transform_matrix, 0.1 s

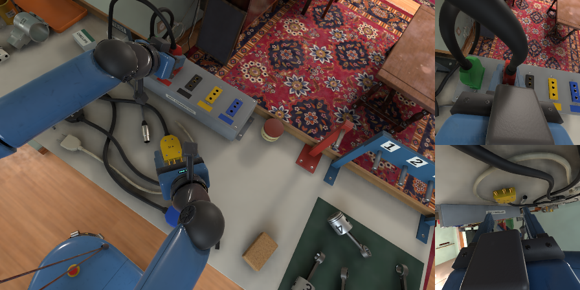R 550 -28 946, 47 66 -59, -82 58 0, 65. L 749 135 983, 79 5 -61, 6 -100 0, 22. Camera 392 -179 1485, 40 15 -90, 58 -80 13
right matrix: -0.338 -0.817 0.467 0.550 -0.478 0.577 0.663 -0.028 -0.811 0.001 -0.586 0.946; gripper: 0.065
left matrix: 0.608 0.064 0.791 0.749 0.038 -0.998 0.051 0.135 0.793 -0.001 -0.609 0.983; gripper: 0.022

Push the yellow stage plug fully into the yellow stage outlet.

right matrix: -0.337 -0.819 0.465 0.560 -0.479 0.574 0.664 -0.013 -0.810 0.001 -0.586 0.926
left matrix: 0.617 0.064 0.784 0.748 0.040 -0.998 0.050 0.135 0.786 0.000 -0.619 0.981; gripper: 0.008
